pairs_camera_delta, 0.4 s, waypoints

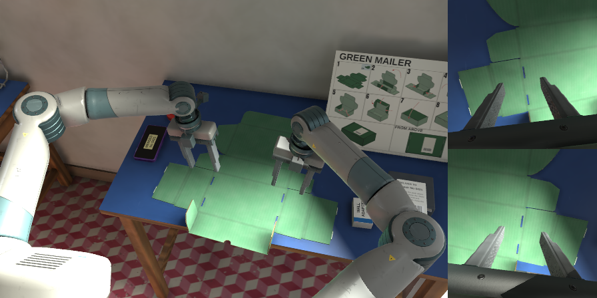R 182 100 1201, -8 62 78, 94 30 -14, 70. L -59 47 1265, 19 67 72, 93 12 -35, 70. Base. Camera 1080, -6 -64 -76

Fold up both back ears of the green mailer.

R: position x=+56 y=-3 z=+80 rotation rx=-1.0 ry=+3.6 rz=-3.0 | L: position x=-4 y=-17 z=+96 rotation rx=+2.1 ry=-3.4 rz=+2.8 | base forward=+0 left=+0 turn_left=+0.0
